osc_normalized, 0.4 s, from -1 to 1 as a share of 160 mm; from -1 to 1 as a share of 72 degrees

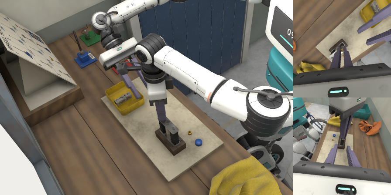R 555 -123 154, -25 75 -62, 95 33 0, 36. L 524 -32 129, 0 -1 -100, -24 -97 1, 11. Camera 635 570 876, -8 -67 -73, -95 27 -14

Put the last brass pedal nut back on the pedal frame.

[0.000, 0.000, 0.000, 0.000, 0.000, 0.000, 0.44, 0.000, 0.001, -0.007, -0.001, -0.003, -0.637, 1.00]
